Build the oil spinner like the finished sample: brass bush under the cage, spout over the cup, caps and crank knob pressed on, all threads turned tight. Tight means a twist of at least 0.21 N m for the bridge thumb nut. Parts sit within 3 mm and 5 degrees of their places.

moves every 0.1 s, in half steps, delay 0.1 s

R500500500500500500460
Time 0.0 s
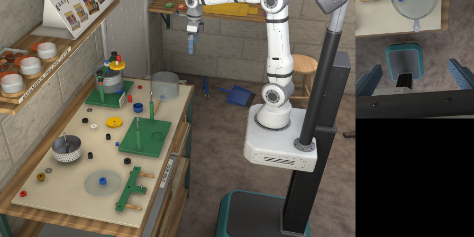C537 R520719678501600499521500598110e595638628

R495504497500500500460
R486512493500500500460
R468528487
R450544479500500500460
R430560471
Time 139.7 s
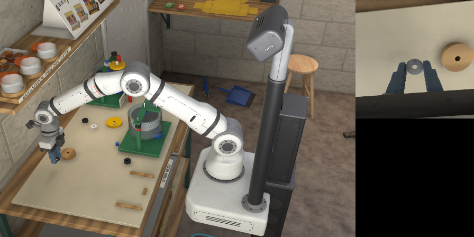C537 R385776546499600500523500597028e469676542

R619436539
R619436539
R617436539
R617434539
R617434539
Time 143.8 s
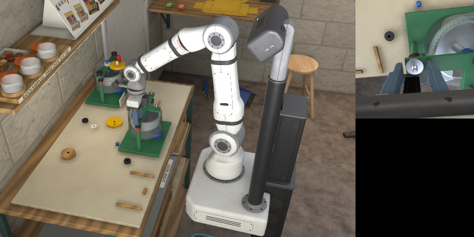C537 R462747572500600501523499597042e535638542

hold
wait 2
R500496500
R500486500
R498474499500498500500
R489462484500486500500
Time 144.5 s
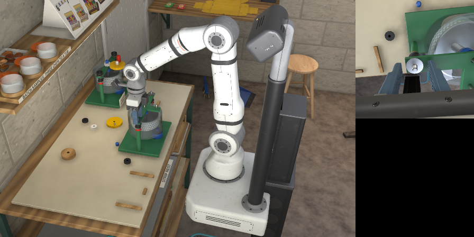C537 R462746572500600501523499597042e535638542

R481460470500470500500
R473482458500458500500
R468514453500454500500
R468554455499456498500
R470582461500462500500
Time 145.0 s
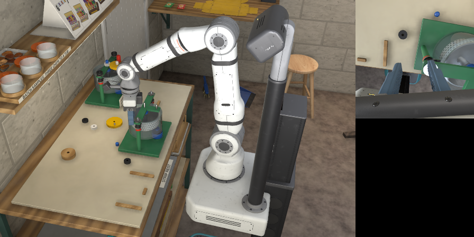C537 R456742563500600501493499600042e536637541

R479608469500470500500
R483620478498478501500
R489616484498484501500
R490598488500486500500
R495568489501490502500
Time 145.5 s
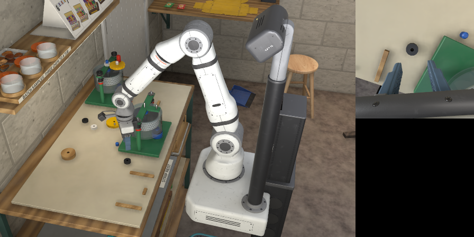C537 R452770557500600500471500596042e516642544

R496544493501494502500
R499520498
hold
hold
hold
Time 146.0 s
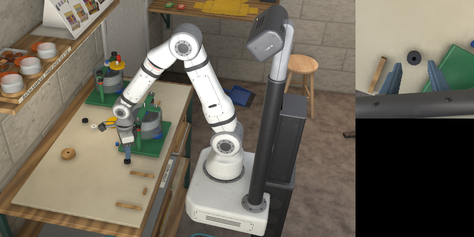C537 R451778556500600500467499595042e508645545

hold
R500510500
R500522500
R500540500
R500550500
R502544499
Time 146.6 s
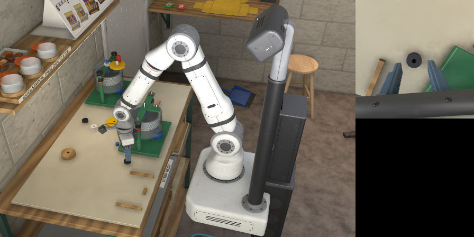C537 R451782556500600500468499595042e505647545

R500530500
R500514500
hold
hold
hold
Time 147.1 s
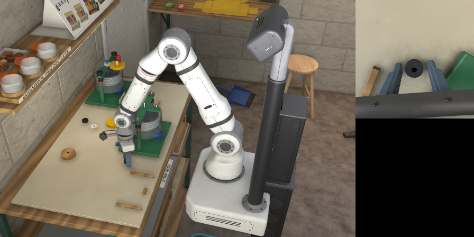C537 R451789556500600500468499595042e499650546

R502500499500500500482
hold
hold
hold
hold
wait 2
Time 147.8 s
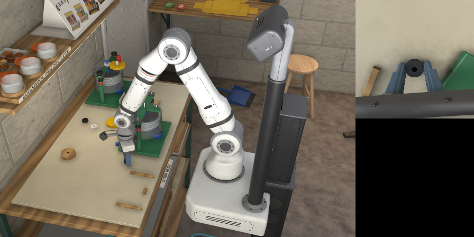C537 R451789556500600500468499595028e499650546

hold
hold
R500498500500500500495
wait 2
R500494500
R500482500
R501458502500494500500
R504430505500482500500
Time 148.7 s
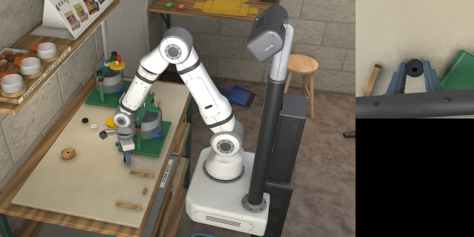C537 R451786556500600500467499595027e500649546

R507402510500466500500
R512384513499448498500
R513378515499440498500
R513386517499442498500
R511400518500444500500
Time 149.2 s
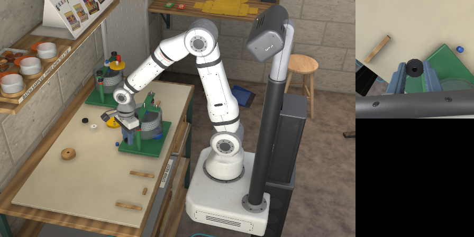C537 R453760559500600500435500576027e520641543

R511416518502444499500
R514434519502436499500
R517454522502422499500
R517466524500408500500
R517470524499402498500
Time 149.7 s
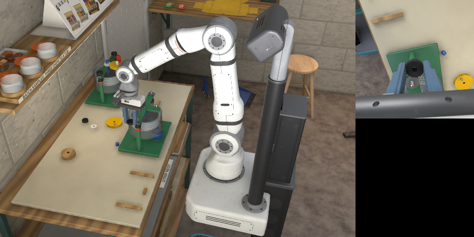C537 R457743564500600500404500527027e534638541

R518470526501402498500
R518470526502402499500
R517472524500408500500
R515474523500418500500
R511480518500434500500
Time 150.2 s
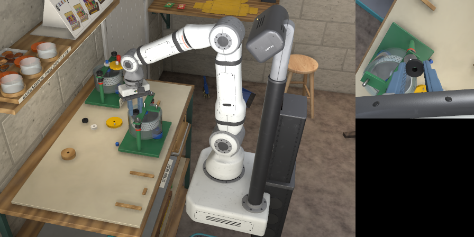C537 R461735570500600499415500447027e540637540

R508486512502456499500
R505494505502476499500
R502498501500490500500
hold
hold
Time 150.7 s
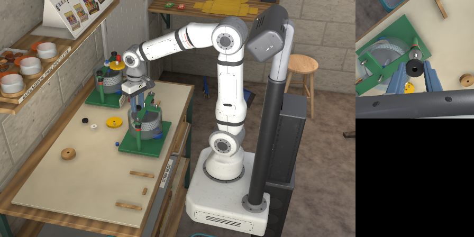C537 R463733572500600500434500425027e542637539

hold
R498510501
R498524501
R496540501
R496546501
R496538501
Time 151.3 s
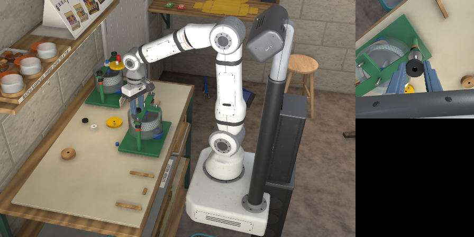C537 R462737572500600500433500425027e540637540

R498526501
R500518500
R500516500
hold
hold
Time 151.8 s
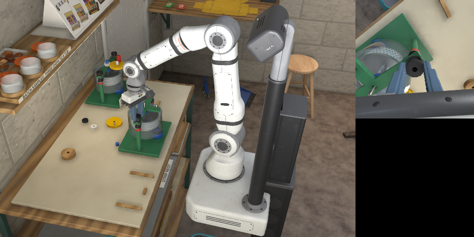C537 R462744572500600500433500425027e536638542

R500502500501500502500
hold
hold
R498502501498548501506
R498502501498596501500
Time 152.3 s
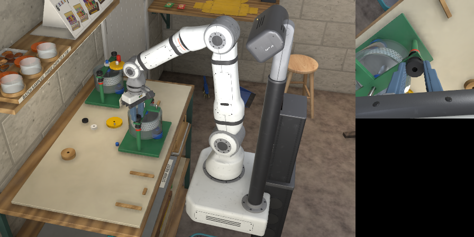C537 R462744572500600500433500425027e536637542

R500502500498624501500
R500502500498628501500
R500502500498628501500
R500502500498628501500
R500502500498628501500
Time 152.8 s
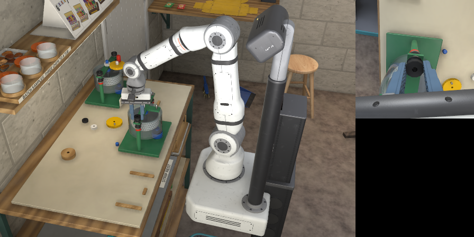C537 R462745572500600499401500512027e536637542

R500502500498628501500
R500502500498628501500
R500502500498628501500
R500502500498628501500
R500502500498628501500
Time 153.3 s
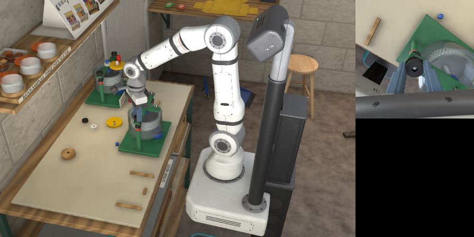C537 R462745572500600500466500594027e536637542

R500502500498628501500
R500502500498628501500
R500502500498628501500
R499502498498628501500
R499502498496626501500
